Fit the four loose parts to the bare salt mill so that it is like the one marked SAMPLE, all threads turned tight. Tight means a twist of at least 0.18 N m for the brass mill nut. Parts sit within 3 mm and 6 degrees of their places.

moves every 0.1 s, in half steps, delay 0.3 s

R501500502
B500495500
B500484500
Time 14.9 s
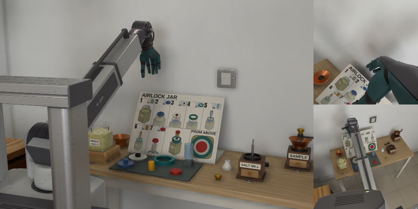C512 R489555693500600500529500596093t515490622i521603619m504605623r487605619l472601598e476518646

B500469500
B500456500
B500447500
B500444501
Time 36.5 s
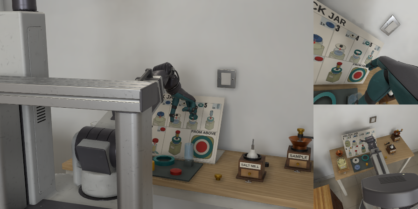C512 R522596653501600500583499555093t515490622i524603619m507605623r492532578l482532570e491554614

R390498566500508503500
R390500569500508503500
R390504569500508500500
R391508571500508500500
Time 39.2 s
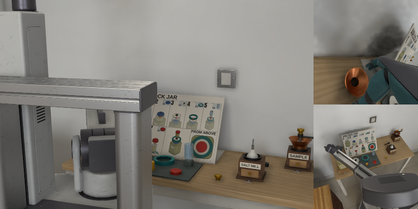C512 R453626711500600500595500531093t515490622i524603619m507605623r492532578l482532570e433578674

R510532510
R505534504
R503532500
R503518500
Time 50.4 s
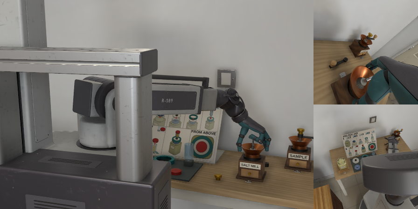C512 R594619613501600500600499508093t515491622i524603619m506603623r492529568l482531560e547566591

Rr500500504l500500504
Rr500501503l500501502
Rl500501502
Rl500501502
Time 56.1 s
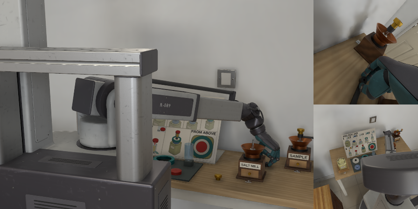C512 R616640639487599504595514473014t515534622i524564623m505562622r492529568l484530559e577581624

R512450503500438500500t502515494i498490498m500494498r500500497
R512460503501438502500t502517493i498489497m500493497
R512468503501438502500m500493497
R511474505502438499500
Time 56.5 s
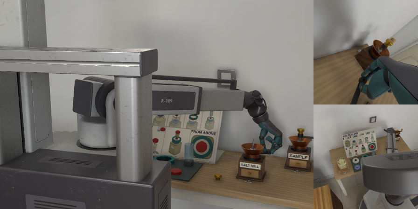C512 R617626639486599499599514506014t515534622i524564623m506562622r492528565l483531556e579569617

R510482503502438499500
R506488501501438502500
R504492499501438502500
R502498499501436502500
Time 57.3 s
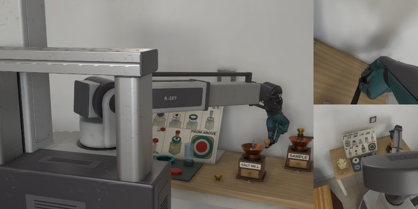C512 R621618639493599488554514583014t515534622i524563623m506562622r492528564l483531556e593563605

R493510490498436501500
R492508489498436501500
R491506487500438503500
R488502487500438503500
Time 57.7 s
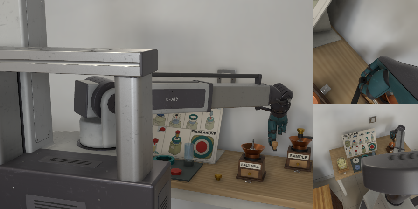C512 R620620637499599487512513598014t515534622i524563623m506562622r492528564l483531556e601565603

R486498488498438501500
R485488489498438501500
R482478486500438503500
R472466478500438503500
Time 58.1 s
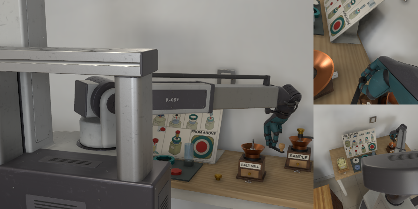C512 R618620634506599487466514593014t515534622i524563623m506562622r492528564l483531556e607565603

R462454471498438501500
R447446457497446502500
R434440446497454502500
R428444441497464502500
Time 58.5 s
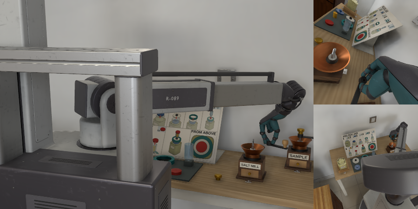C512 R614615630511599492428513568014t515534622i524563623m506562622r492528564l483531556e609559605

R431456441496472501500
R446482455497482502500
R465502471497490502500
R482508486
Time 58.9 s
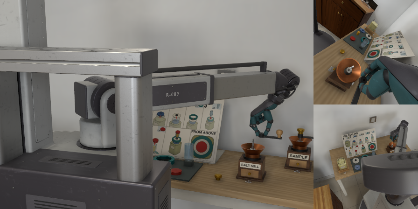C512 R601603618513599495410514542014t515534622i524563623m506562622r492528564l483531556e597549599

Rt504517494
hold
hold
R501510504498506501500
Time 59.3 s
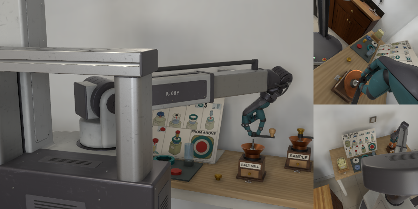C512 R594603612513599495408514536014t515534622i524563623m506562622r492528564l483531556e593550596

R499520506496510501500
R501528504
R500532503
R498530501
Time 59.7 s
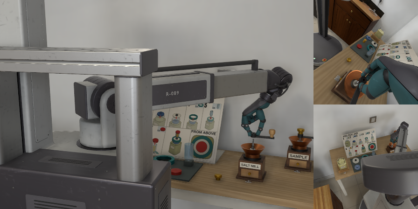C512 R594604613512599494409514538014t516534622i524564623m506562622r492528564l483531556e593552596

R498524501
Rt502517493i498489497m500494498
hold
hold
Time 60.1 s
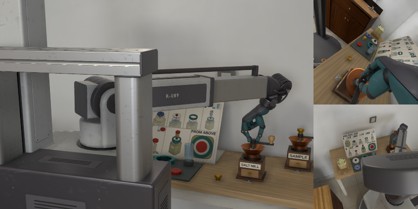C512 R594610613512599493409514540014t516534622i524564623m506562622r492528564l483531556e593557597

R500502500500498500500
R501502502500494500500
hold
Rt501513495i498492498m500496498
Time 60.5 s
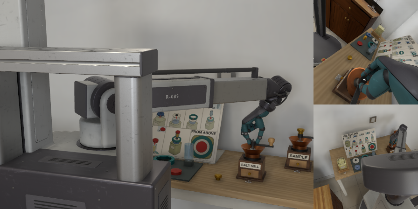C512 R594611613512599493409514539014t516534622i524563623m506562622r492528564l483531556e593557597

Rt500504499i499497500m500499500r500500499
Rt500499500i500501500m500501500r500499500
Rr499500500
Rt500499500i500501500m500501500r500501500
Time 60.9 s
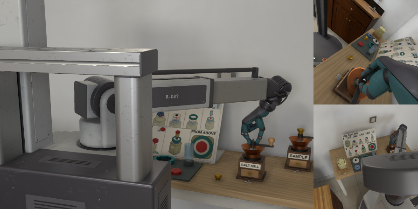C512 R594611613512599493408514537015t516534622i524564623m506562622r492528564l483531556e594557597

Rm500501500r500501500
Rt500497500i500505500m500503500
Rt500491499i500507499m500508500r500500503l500499504
Rt500490499i500507499m500509500l500500504
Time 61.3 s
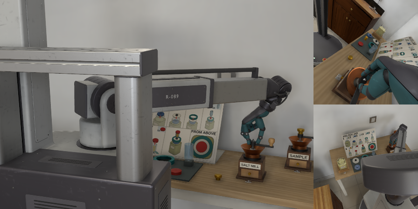C512 R594611613512599493408514537018t516532622i524566623m506563622r492529565l483531556e594557597

R498500501t500495500i500503500m500505501r499502509l500500506
Ri500499500m500501500l500501510
Rm500499500r500501506
R501496502m500499500r500501503l499501505
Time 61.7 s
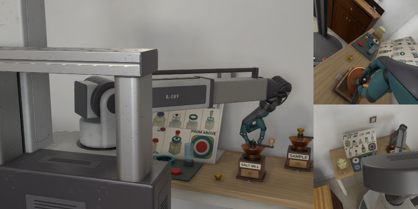C512 R594611613512599493408514537034t516523621i524573623m506572622r492529568l483531559e593557597

R501480502r500501502l500501502
R497464500t500499500i500502500m500502500r500501502l500501502
R485464496m500502500l500501502
R469474490
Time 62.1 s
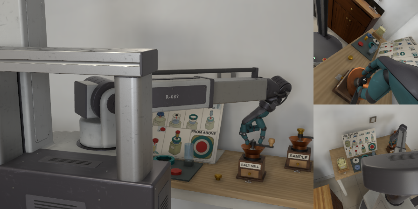C512 R594611613512599493408514537033t516523622i524571623m506571623r492531576l482532568e594556597

R444496483l500500502
R427516476500504500500
R425532475502524503500
R432540477505544507500
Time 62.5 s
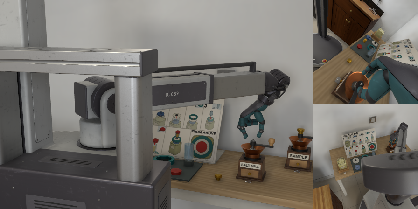C512 R590604611513599493408514537035t515522622i524573623m506573623r492532578l482533570e587551594

R444544481506554508500
R454544484506556508500
R460544485506556505500
R464546487508554504500
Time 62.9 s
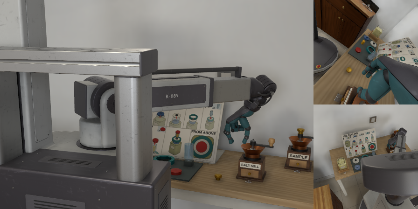C512 R574611606509599493418511557036t515523622i524573623m506573623r492532579l482532571e572559583

R465554488508554504500
R470560489507552503500
R480556492506540501500
R489546495506526501500
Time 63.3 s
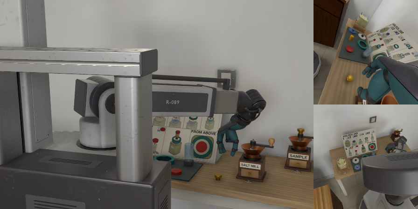C512 R565622603502600496448504585036t515523622i524573623m506573623r492532579l482532571e558569570

R497526500
R500508503
R500502503499500498500
hold
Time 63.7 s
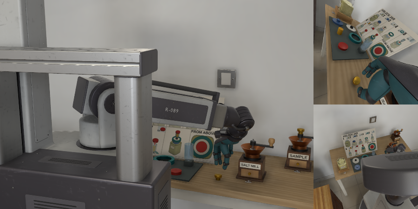C512 R561632601499600500472500596036t515523622i524573623m506573623r492532579l482532571e551577565

hold
R493516510
R486534518
R489544515
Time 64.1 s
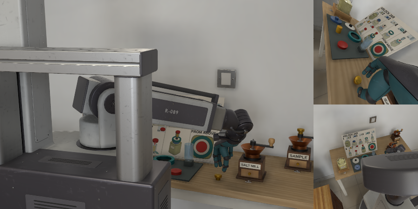C512 R561633601500600500472500596036t515523622i524573623m506573623r492532579l482532571e551577565

R496542508
R500526503
hold
hold
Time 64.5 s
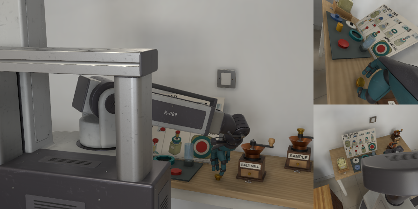C512 R559640603500600500472500596036t515523622i524573623m506573623r492532579l482532571e550583567

R501500502t500502500i500498500m500499500
Rt500505500i500495500m500496500
hold
Rt499505500i500495500m500496500
Rt499504500i500495500m500496500
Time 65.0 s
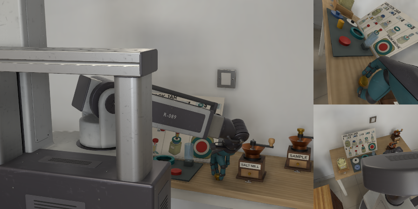C512 R559642603500600500472500596034t516523622i524572623m506573623r492532579l482532571e550584567

Rt500504500i500495500m500496500
Rt500499500i500499500m500496500
Rt500502500i499498500m500499500
Rt501508498i499495499m500498499r500499498l500500499
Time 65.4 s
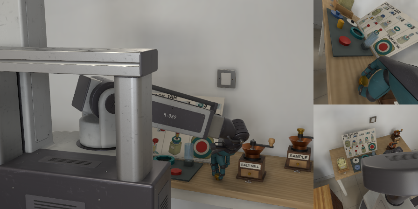C512 R559642603500600500472500596023t515528622i524566623m506567623r492532579l482532571e550584567

Rt501514495i499493498m500496498r500499496l501499496
Rt501512496i499494499l502499496
Rt501512496i499493498m500495498r500499496l502500496
Ri499492498m500494498r500499496l502500496
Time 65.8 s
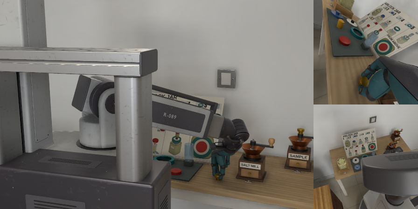C512 R559642603500600500472500596021t515529622i524565623m506566623r492531577l482532569e550584567

Rr500499496l501499496
Rr500499496l501499496
R500496503t502512496m499494498r500499496l500499496
R501474502t502513496i498492499r500499496
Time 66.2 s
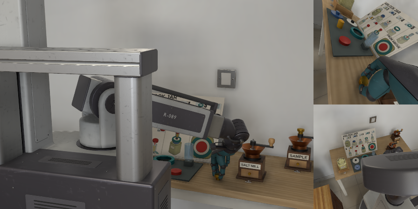C512 R559642603500600500472500596021t514530622i525564623m507566622r492530573l484531563e550584567

R505448504r500499496l500500497
R517424507500504500500m500494498r500499496
R533408511500508500500t503515496i498490498m500493498r500500496
R548406512500510500500t503516495l500501499
